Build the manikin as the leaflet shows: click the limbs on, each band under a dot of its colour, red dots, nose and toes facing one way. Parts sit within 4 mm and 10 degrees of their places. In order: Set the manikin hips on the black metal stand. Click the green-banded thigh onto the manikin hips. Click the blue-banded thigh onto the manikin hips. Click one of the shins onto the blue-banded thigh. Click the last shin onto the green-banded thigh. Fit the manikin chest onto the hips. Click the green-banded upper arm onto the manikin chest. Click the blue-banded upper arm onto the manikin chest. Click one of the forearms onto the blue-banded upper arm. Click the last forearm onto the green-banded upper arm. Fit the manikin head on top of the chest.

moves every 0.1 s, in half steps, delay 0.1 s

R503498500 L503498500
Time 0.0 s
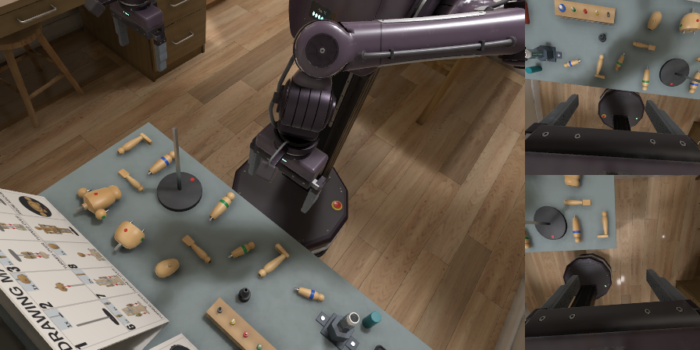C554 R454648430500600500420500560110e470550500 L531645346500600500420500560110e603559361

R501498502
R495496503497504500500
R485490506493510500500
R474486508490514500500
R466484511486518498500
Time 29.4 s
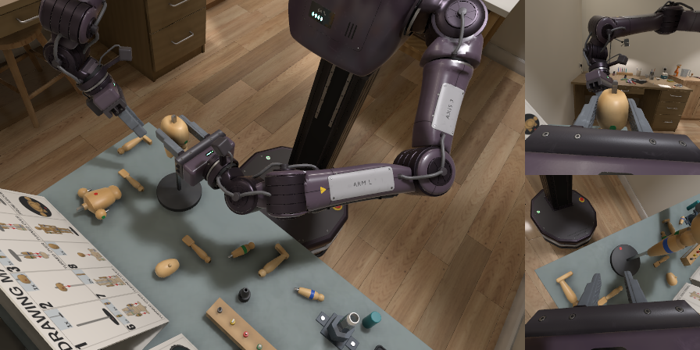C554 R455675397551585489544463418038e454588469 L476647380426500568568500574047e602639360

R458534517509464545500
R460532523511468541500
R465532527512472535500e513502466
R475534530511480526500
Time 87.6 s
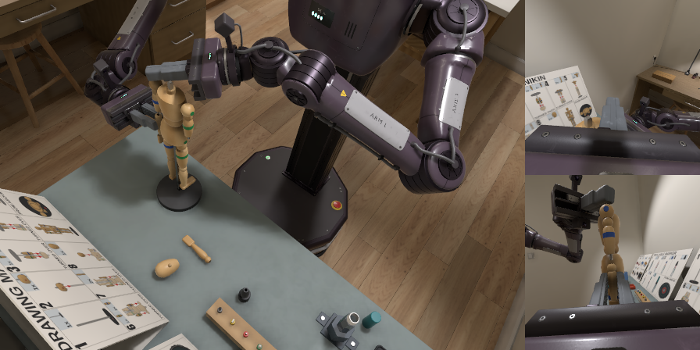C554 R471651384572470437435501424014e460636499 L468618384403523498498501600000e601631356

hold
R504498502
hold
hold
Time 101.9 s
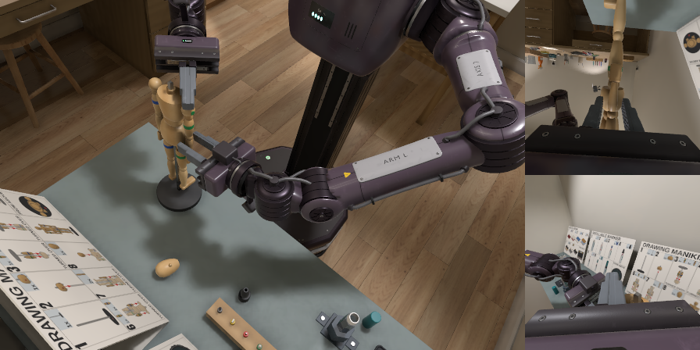C554 R488618366512522403401500488000e452613504 L486647371425519563435500424031e608597348

R501494502 L506500498
R501472504 L521496485
R494452509497496500500 L535492470500498497500
R471448525492480499500 L531500461501488484500
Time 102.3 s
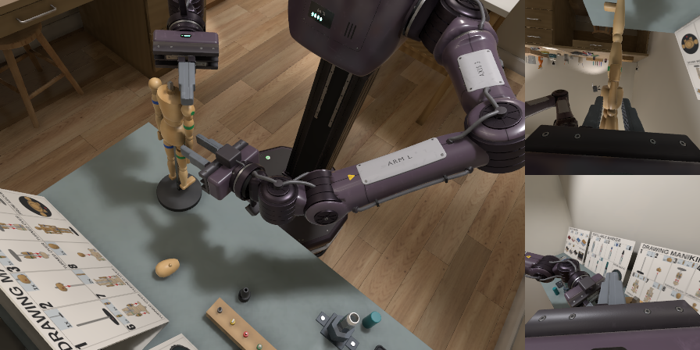C554 R487613367513521403401500487000e452612505 L490646367425520563436501423031e611596348

R445460543486464498500 L516514460502478472500
R430486564481454497500 L494526460501470463500e507476503
R428510575476452497500 L481538459501464456521e490478502
R438524579479462495500 L476544456501462453500e469472505
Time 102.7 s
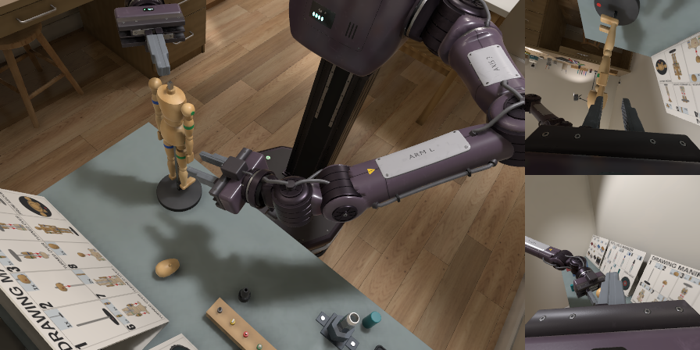C554 R473609379543508410410498457000e456608519 L490652358421540546457517411031e614591348

R455526575487472495500 L477548453501462453500
R469522568492478496500 L481552448500462454500
R480518555497484495540 L484554445498460455500
R492512537499490496540 L487556443497458458500
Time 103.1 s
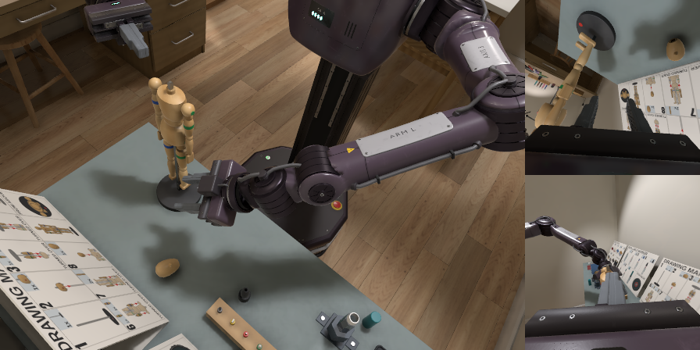C554 R464614394558500418418498442000e459606526 L484664346430567524493527404052e602585350

R502508520500494497540 L490556444496458459500
R504504509502498499540 L497558446496460459500e418514523
R504502502500500500540 L501556453495460462500e421522526
R504498499500500500540 L505552462494462467500
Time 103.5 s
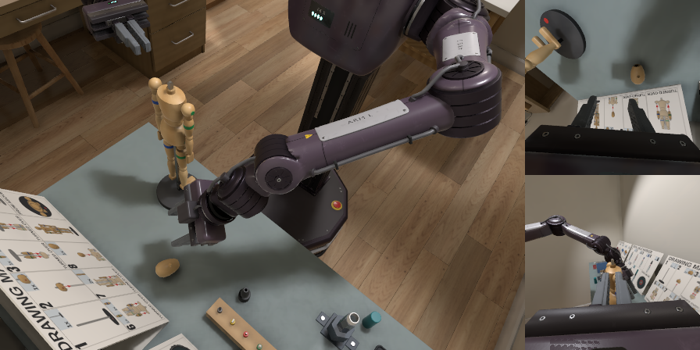C554 R464616397560500420420500440023e459605527 L483677334450586503531521407052e586587355

R504498502500500500527 L505546469495468472500
R504498502 L504544478494474477500
L502542486496480483500e446544528
L499538491497490492500e463546521
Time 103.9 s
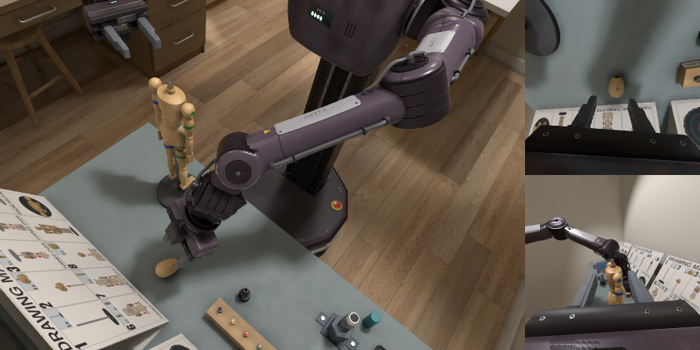C554 R464616397560499420420500440050e459605527 L483687329467594491553511416052e573593361

L497530495
L498514501
L501500502500500500500
hold
